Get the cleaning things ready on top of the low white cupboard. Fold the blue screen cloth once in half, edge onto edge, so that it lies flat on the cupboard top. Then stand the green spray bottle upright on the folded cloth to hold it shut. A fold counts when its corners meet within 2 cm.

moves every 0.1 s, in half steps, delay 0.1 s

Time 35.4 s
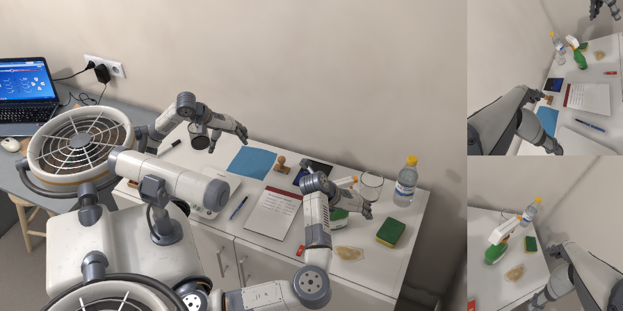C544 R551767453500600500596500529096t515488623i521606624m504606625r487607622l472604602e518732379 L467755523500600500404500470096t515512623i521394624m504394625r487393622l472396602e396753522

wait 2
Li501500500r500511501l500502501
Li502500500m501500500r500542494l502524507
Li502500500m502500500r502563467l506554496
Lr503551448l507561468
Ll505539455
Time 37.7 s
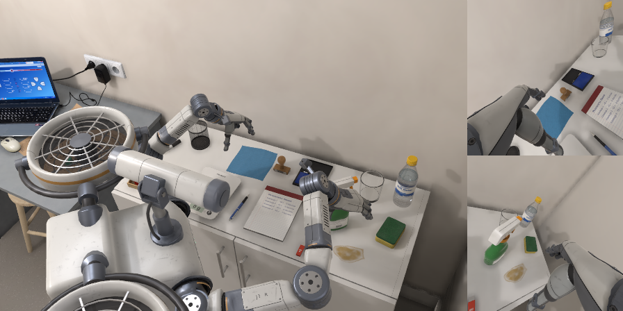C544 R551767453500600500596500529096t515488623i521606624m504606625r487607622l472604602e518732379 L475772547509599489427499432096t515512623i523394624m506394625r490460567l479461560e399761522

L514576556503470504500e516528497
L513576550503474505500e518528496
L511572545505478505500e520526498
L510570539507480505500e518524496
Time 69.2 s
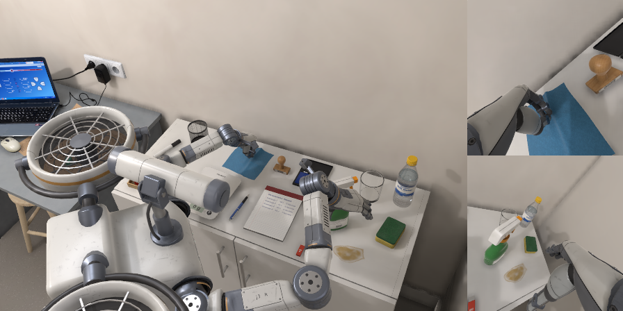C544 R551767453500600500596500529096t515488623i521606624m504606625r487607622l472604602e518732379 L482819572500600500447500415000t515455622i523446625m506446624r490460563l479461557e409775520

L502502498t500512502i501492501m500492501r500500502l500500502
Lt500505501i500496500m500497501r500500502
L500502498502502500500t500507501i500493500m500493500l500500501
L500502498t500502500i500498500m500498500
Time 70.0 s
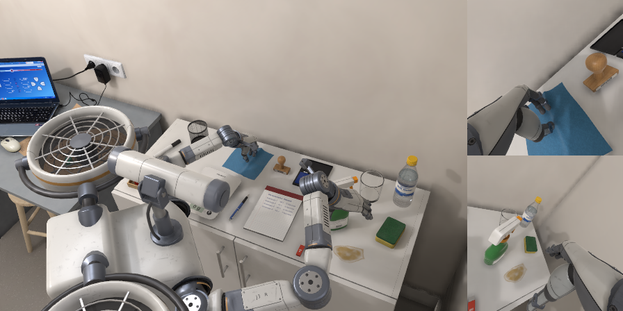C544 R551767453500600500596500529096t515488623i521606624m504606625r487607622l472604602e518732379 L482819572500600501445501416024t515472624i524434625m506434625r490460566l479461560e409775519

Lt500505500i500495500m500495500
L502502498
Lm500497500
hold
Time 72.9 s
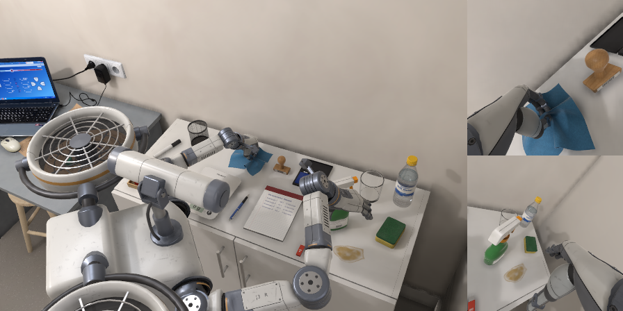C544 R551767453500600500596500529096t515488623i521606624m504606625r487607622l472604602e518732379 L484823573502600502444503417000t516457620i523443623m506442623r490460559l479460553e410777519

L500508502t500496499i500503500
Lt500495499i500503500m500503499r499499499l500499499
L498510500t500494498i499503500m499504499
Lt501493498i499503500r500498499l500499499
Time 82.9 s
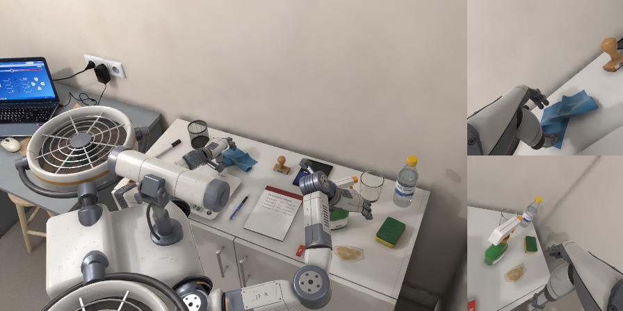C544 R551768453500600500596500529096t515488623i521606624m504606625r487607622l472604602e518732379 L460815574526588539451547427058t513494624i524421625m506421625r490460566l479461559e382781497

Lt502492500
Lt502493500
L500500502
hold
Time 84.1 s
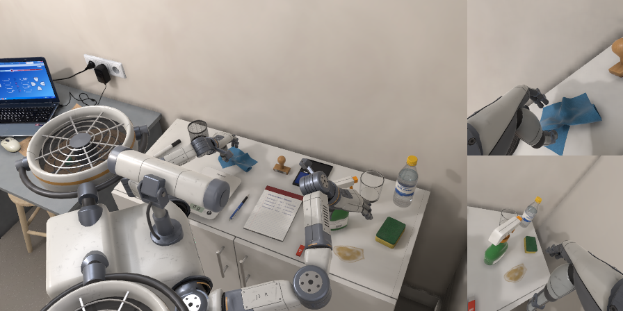C544 R551767453500600500596500529096t515488623i521606624m504606625r487607622l472604602e518732379 L463814575513597521455524414056t515489624i524418625m506418625r490460566l479461559e388774509

L512502510474486514500m500499500
L510514508480490510500e534462536
L505528505488492509500
L503532504495496503500
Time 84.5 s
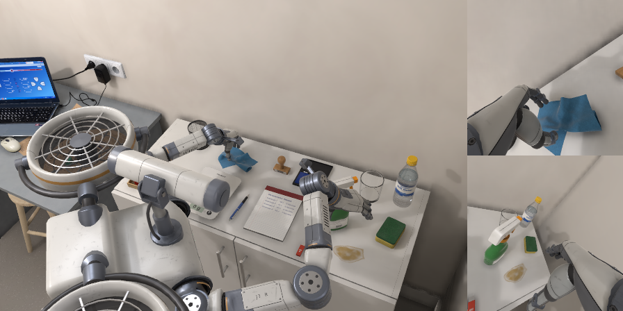C544 R551768453500600500596500529096t515488623i521606624m504606625r487607622l472604602e518732379 L465815576502600502462503408058t515490624i524417625m506417625r490460566l479461559e396766519

L500530502498500500500
L498524500
L500516500t500503500i500497500m500497500
L504508499500504500500
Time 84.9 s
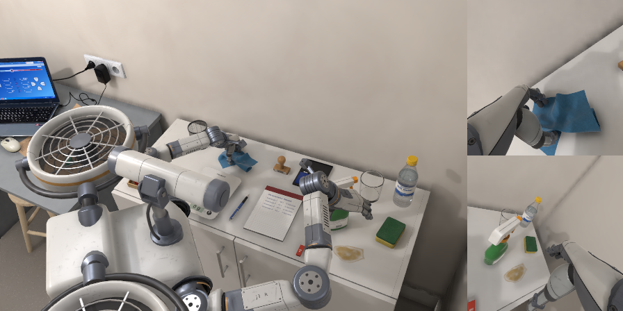C544 R551767453500600500596500529096t515488623i521606624m504606625r487607622l472604602e518732379 L466822577500600499463499407058t515490624i524417625m506417625r490460566l479461559e399765520

L504508499500508500500t501505500i500494500m500495500
L506506499500508500500t501505500m500495500
L505506497498508500500t501507500i500493500m500493500
L506506499500508500500t502506500i500496500
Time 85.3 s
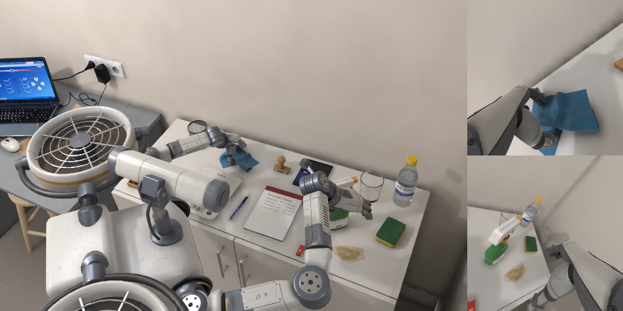C544 R551767453500600500596500529096t515488623i521606624m504606625r487607622l472604602e518732379 L467822577500600500459500409067t514494624i524412625m506412625r490460566l479461559e399764520

L506506499500508500500t501507500i500495501m500493501
L506506499498508500500m500494501
L506506499498508500500t501506500i500497500m500493501
L506506499500506502500
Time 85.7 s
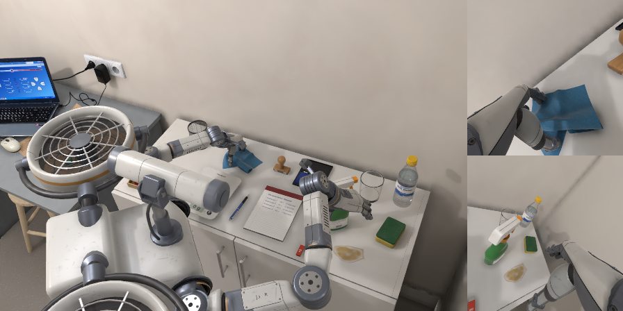C544 R551767453500600500596500529096t515488623i521606624m504606625r487607622l472604602e518732379 L468822576500600500454500411081t515502624i524405626m506406625r490460566l479461559e399764521

L506506499500506502500t500502500i500497499m500493500
L506506499498506500500
L506506499498506500500t500502500i500496500m500494500
L506506499498506500500
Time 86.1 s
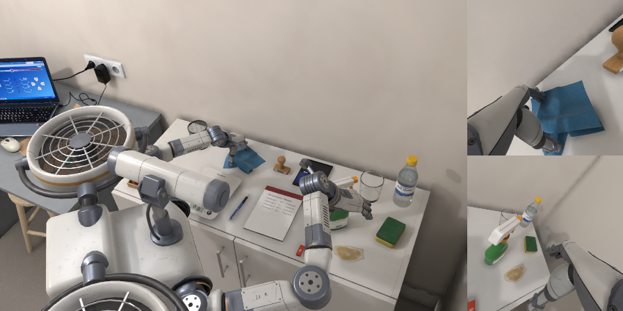C544 R551767453500600500596500529096t515488623i521606624m504606625r487607622l472604602e518732379 L470822577500600500450500413090t515506624i524403625m506398625r490460566l479461559e400763521

L506506499498506500500t500504500i500498501m501495500
L505506497498506500500i500497500
L505506497t501505498i500496499m501496500
L506504499498504500500i500496499
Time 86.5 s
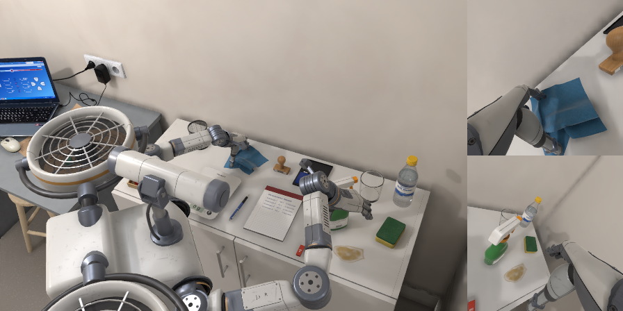C544 R551767453500600500596500529096t515488623i521606624m504606625r487607622l472604602e518732379 L472822576500600500446500416096t515510624i524398625m506393625r490460566l479461559e401762522

L506504499498504500500t501504498i500496499
Lt500501500i500498499
L500504500500502502500m500501501
Lm500502501
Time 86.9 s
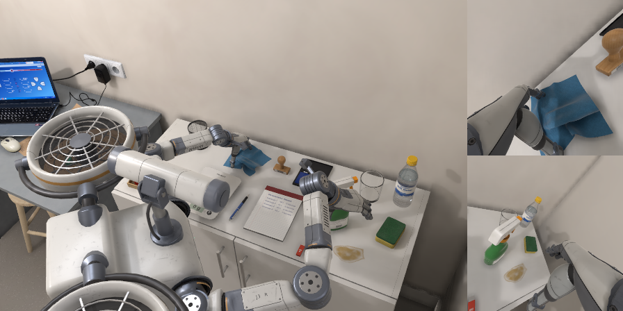C544 R551767453500600500596500529096t515488623i521606624m504606625r487607622l472604602e518732379 L473822576500600500445500417096t516514622i524394624m507390625r490460566l479461559e402762522

Lm500503501
L500504498498500500500
Lm500504500
Li500495498
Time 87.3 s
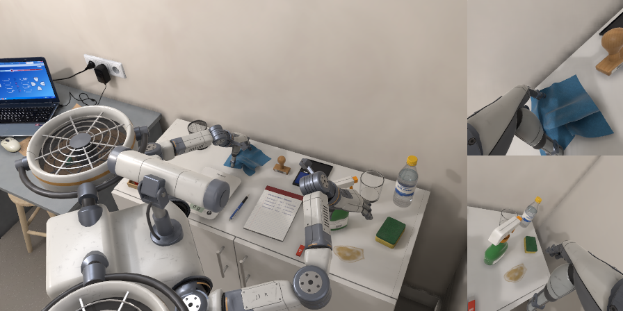C544 R551767453500600500596500529096t515488623i521606624m504606625r487607622l472604602e518732379 L473822576500600501444501417096t515513623i523397625m507391625r490460566l479461559e402762522

Lm500504500
Li501494498m500503501
Li501496498m500503501
Li500498499
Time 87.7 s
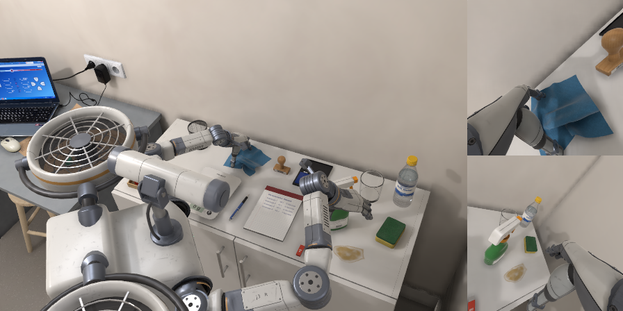C544 R551767453500600500596500529096t515488623i521606624m504606625r487607622l472604602e518732379 L473822576500600500444501417096t515513623i523395625m506393625r490460566l479461559e402762522

Li500501500
L498504498m500503501
hold
hold
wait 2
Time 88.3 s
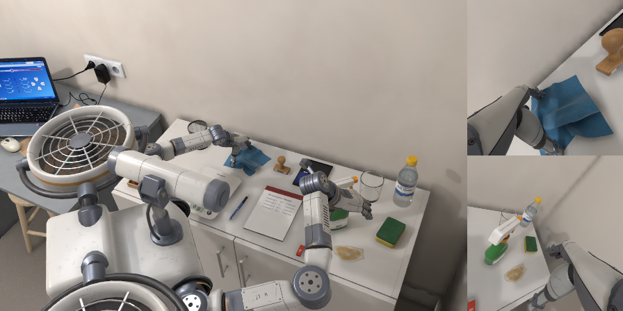C544 R551767453500600500596500529096t515488623i521606624m504606625r487607622l472604602e518732379 L473822576500600501444501417096t515513623i524394624m507393625r490460566l479461559e402762522

Lm499503501
hold
Lm499504501
hold
hold
hold
Lm500503500
hold
Lm501502500
hold
hold
Lm500501501
hold
hold
hold
Lm501500500
hold
hold
hold
Lm500500501
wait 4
Lm500499500
hold
hold
hold
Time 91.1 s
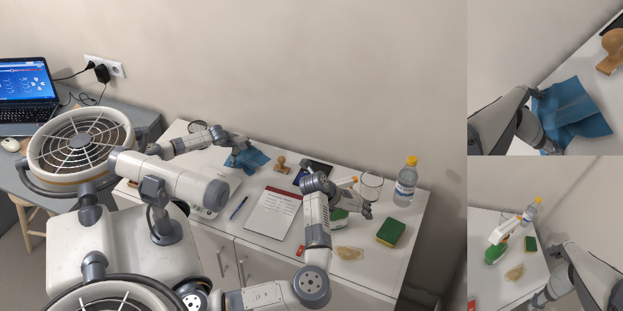C544 R551767453500600500596500529096t515488623i521606624m504606625r487607622l472604602e518732379 L473822576500600501444501417096t516513623i524394624m507393625r490460566l479461559e402762522

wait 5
L500494498m499501500
L500480498
L500468498
L500464498
L502476500m501500500
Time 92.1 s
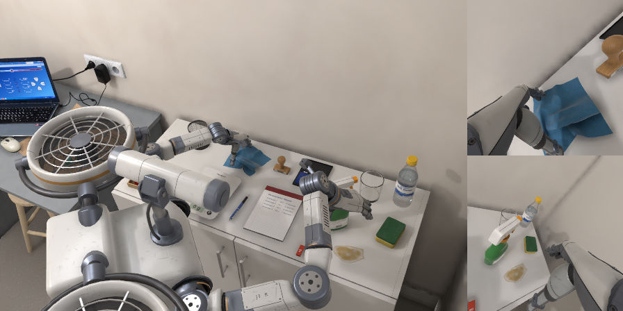C544 R551767453500600500596500529096t515488623i521606624m504606625r487607622l472604602e518732379 L473818576500600500444500417096t516513623i524394624m506394625r490460566l479461559e401762522

hold
hold
hold
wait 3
L503500495t500498501i500502501m500502500
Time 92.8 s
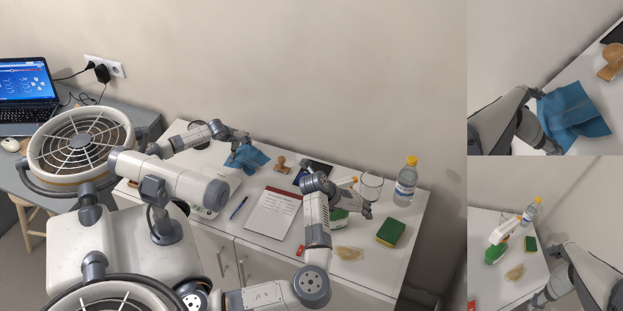C544 R551767453500600500596500529096t515488623i521606624m504606625r487607622l472604602e518732379 L473815576500600500444500417096t516513623i524394624m507394625r490460566l479461559e401761522

L509500492500502500500t499496502i500504502m500504500
L512500487e503490504
L515500485500504500500t500495501i500505501m500504500
L515502485t500494502m500501500
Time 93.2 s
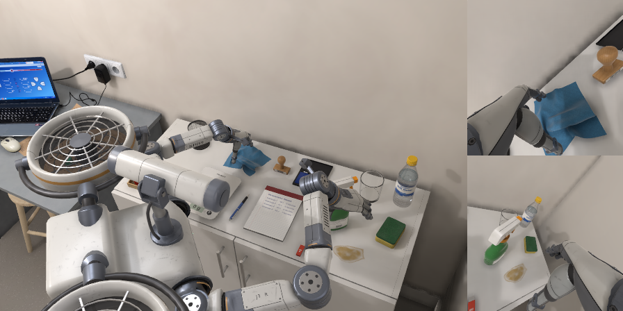C544 R551767453500600500596500529096t515488623i521606624m504606625r487607622l472604602e518732379 L475815574500600500443500418096t515509624i524397625m507398625r490460566l479461559e401760523

L515502485500504500500t500496501m500504500
L515502485t500496501m500501500
L517502484500502500500t500492501i500502501m500504500r500499498l500499498
L517500484500502500500t500498499i500504500m500504500r500499500l500499500
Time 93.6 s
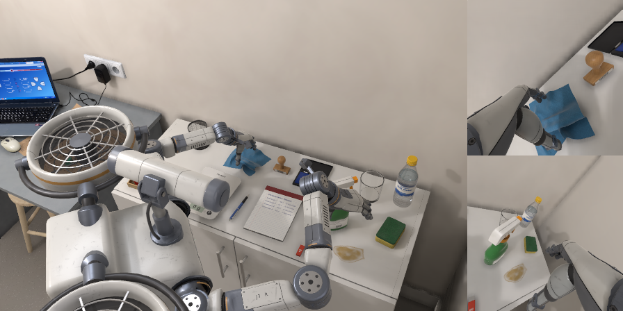C544 R551767453500600500596500529096t515488623i521606624m504606625r487607622l472604602e518732379 L478816571499600500441500419088t515503625i524400626m506401625r490460566l479461559e402759523

L515500485500504500500m500505500r500500501l500500501
L515500485t500501499m500504500
L515502485500504500500t500497500i500502500m500505500
L516500487t500496500i500503500
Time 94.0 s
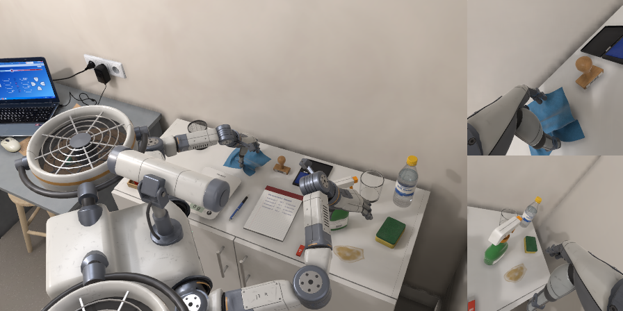C544 R551767453500600500596500529096t515488623i521606624m504606625r487607622l472604602e519732379 L482816567499600500439500420080t515501625i524405626m506406625r490460566l479461560e404757524

L515502485500504498500t500496500i500503500m500505500
L517500484t500497500i500503500
L515502485498502500500t500497500i500503500m500503500
L514506487500502500500i500503500
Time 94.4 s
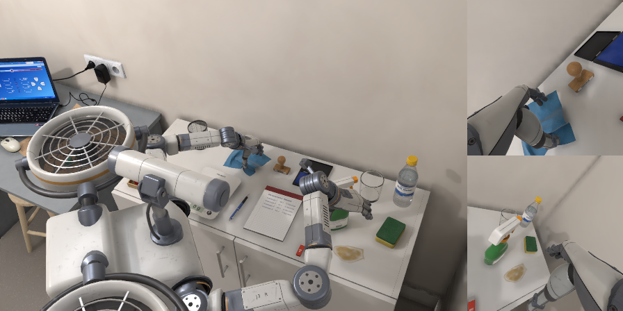C544 R551767453500600500596500529096t515488623i521606624m504606625r487607622l472604602e519732379 L485816564500600500437500422071t515496625i524408626m506411625r490460566l479461560e405755525

L512512489500502500500i500503500
L507522494t500499500i500499500m500501500e520464510
L502526500t500493500i500501500m500504500r500500498l500500498e527446511
L498524502t500498500i500500499m500502500r500500499l500500499e526448509
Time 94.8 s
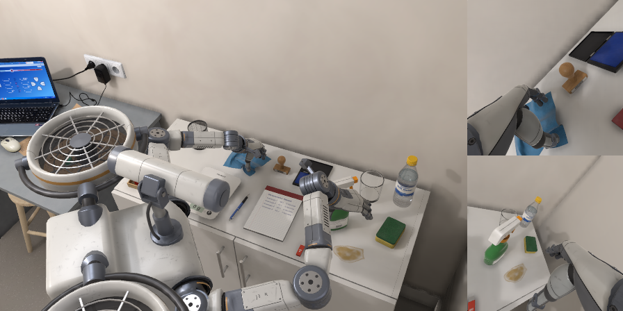C544 R551768453500600500596500529096t515488623i521606624m504606625r487607622l472604602e518732379 L487820562500600499436499423067t515494625i524410626m506413625r490460566l479461560e409750527

L500516502t500496500i500502500m500502500e524462507
L502508500t500501500m500499500e521474504
L504506499500498500500t500504500i500498500m500495500r500500501
L506506501500496500500t500507500i500496500m500493500l501500501
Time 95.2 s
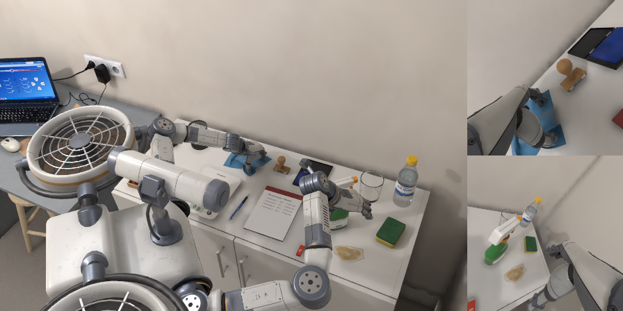C544 R551767453500600500596500529096t515488623i521606624m504606625r487607622l472604602e518732379 L488822562500600499437499423063t514491625i524412626m506415625r490460565l478461559e414741528

L506504501500496500500t501507500i500495500m500493500
L504504501500496500500t502508500i500494500m500492500
L504504501500496500500t502509499i500493499m500491500
L506504501t501508499i500493499m500491500
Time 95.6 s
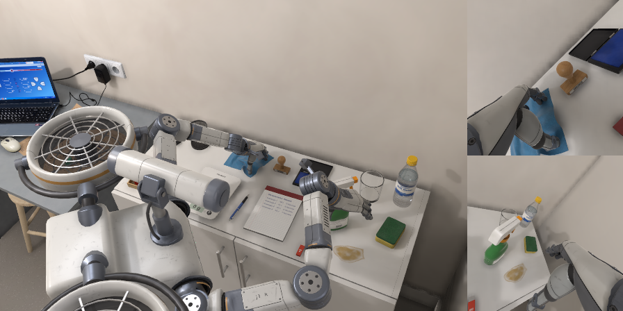C544 R551767453500600500596500529096t515488623i521606624m504606625r487607622l472604602e519732379 L489822562500600499439500421079t515501625i524406626m506407625r490460566l479461560e418737529

L506504501500498500500t501509499i500495500m500490500
L506504501500496500500i500498500
L506502501t501506499i500498501m500492500
L506502501t501504499
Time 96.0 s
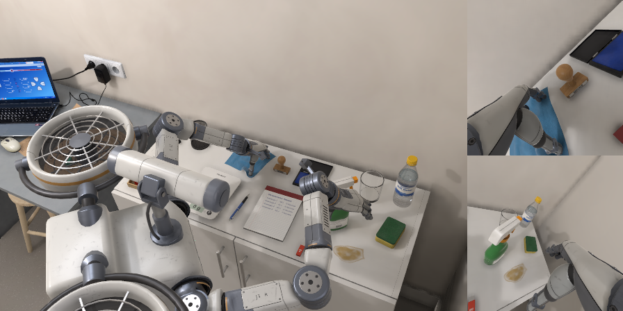C544 R551767453500600500596500529096t515488623i521606624m504606625r487607622l472604602e519732379 L491822562500600500441500419096t515509624i524400625m506398625r490460566l479461560e421736529

L506502501500498500500t500505498i500497500m500493500
L506502501500496500500t500502500
L505502503t499501500i500497499m500496500
L502502502t499498501
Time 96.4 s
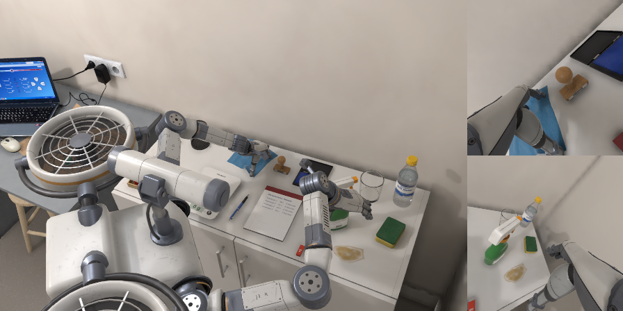C544 R551767453500600500596500529096t515488623i521606624m504606625r487607622l472604602e518732379 L492823562500600500442500418096t516515622i524396625m506390625r490460566l479461560e423735529

L502500500m500499500
L500490500m500501500
L500476500t500499500m500503500
L498466500m500504500
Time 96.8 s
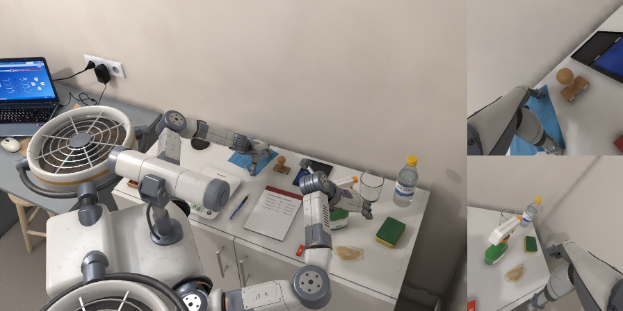C544 R551768453500600500596500529096t515488623i521606624m504606625r487607622l472604602e518732379 L492821563500600500442500418096t515512623i524394624m506389625r490460566l479461560e424735529

L498464500m500504500
L498476500
L500492500500498502500
hold
